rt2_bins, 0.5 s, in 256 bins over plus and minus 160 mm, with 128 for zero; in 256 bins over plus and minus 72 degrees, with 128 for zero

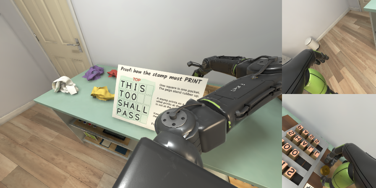R 13 -822 60, 0 1 -100, 20 -98 -1, 33, tips 15 23 125, 24 71 126, 6 70 126, -10 40 65, -21 38 57. L 523 267 226, 0 0 -100, -100 0 0, 96, tips 15 12 123, 21 -106 124, 4 -106 125, -13 -107 122, -28 -104 102. Base. Head -60 40. Camera 61 -75 466, 38 -66 -65, -87 -50 0

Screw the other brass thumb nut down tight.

0 128 128 125 128 128 193 169 128 128 128 128 128 128 128 128 128 128 128 129 128 129 129 128 128 128 128 128 128 0 128 128 128 128 128 128 128 128 128 128 128 128 128 128 128 128 128 128 128 128
